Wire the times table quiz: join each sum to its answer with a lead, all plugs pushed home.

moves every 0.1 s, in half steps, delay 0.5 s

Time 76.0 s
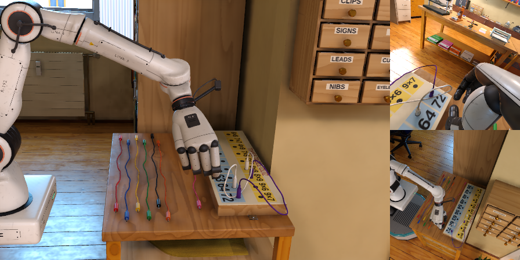C520 R516640539528596506520500402003t524549655i525585657m509562605r486557594l470555585e392542554

hold
R501506511
R504516524
R508526533498500499500
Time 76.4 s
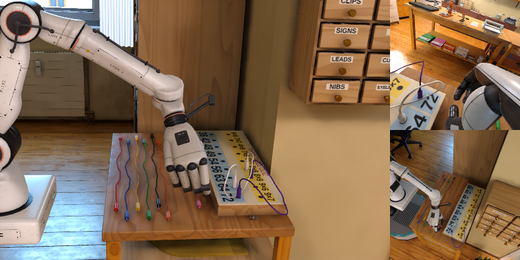C520 R513648534531595505513501401003t524549655i525585657m509562605r486557594l470555585e392542553

R508532533
R504542524
R501546513
R499538504
R496526499
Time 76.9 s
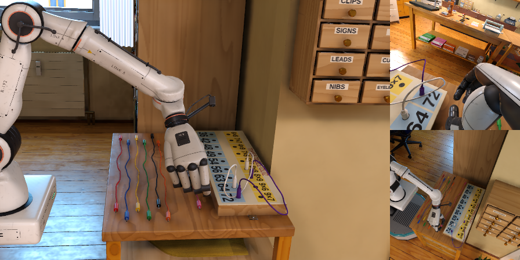C520 R513650537531595505513501401003t524549655i525585657m509562605r486557594l470555585e394543553

R488514497
R480502497
R476496496
R474498495
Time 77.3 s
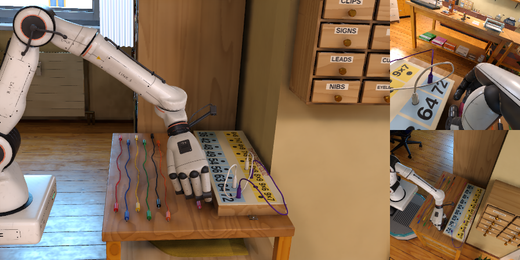C520 R515658542531595504513499401003t524549655i525585657m509562605r486557594l470555585e400545556

R476500496
R476498496
R476498498
R476496498
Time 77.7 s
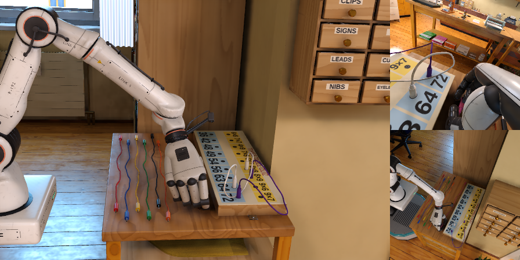C520 R513662542531595504513500401003t524549655i525585657m509562605r486557594l470555585e400545556

R486482498
R496464499500502500500
R501450502500510500500
R499446504499520502500
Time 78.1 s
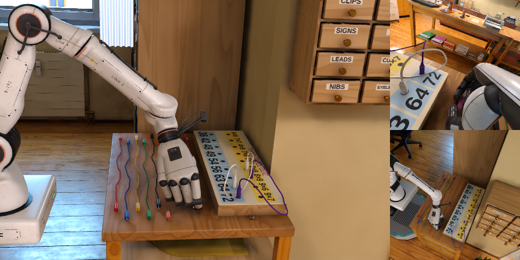C520 R508662541531595504513500401003t524549655i525585657m509562605r486557594l470555585e396544555

R496460507501538504500
R493480511501554504500
R493498513500562506500
R495504511500562506500
